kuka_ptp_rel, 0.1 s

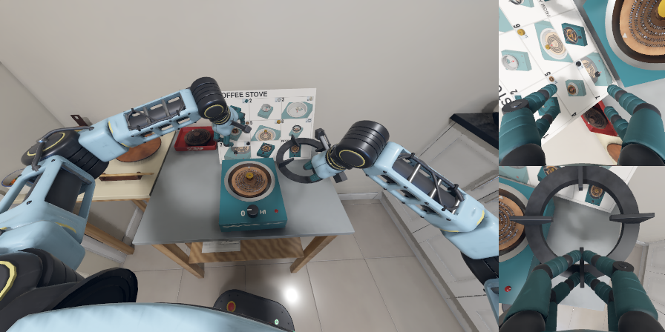R joints 62 38 -59 116 52 -95 121, 507 -102 159, 45 10 -89, 51 -84 16, 0, tips 19 -7 131, 19 7 130, -19 8 130, -19 -7 130. L joints 79 49 -70 107 57 -82 38, 588 196 201, 58 0 -82, -78 28 -56, 69, tips 18 43 131, 19 -43 131, -19 -43 131, -19 43 131. Torso joints 711. Base. Head 14 48. Camera 131 19 559, 65 16 -75, 24 -97 0

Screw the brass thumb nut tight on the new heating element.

R: PTP_REL {A1 0.79, A2 -2.81, A3 -0.26, A4 -2.02, A5 1.90, A6 -0.77, A7 -2.02}
R: GRIP(0.3)
L: PTP_REL {A1 -1.99, A2 0.20, A3 2.17, A4 -0.28, A5 -2.01, A6 0.92, A7 10.63}
